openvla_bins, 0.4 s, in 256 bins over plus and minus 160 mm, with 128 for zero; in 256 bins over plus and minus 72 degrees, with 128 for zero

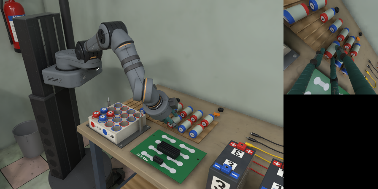R 132 114 932, 43 44 79, 49 -85 20, 45. Base. Camera 563, 0 -89 -46

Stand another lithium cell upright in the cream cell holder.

126 114 122 126 128 129 55 128 128 128
